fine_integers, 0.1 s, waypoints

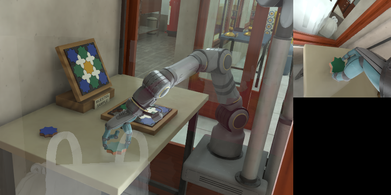R 300 479 57, 1 0 -100, 77 63 1, 29, tips 13 10 104, 13 68 105, 6 37 58. Base. Camera -100 1164 533, 39 -84 -37, -89 -45 8
30018,47935,5685,13426,28336,76,2936,1307,1036,10419,1319,6753,10531,553,3712,5812,0,0,0

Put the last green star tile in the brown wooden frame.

33658,36668,6332,14472,27800,-8,1468,1341,1899,10337,1375,5896,10458,554,3712,5494,0,1,1
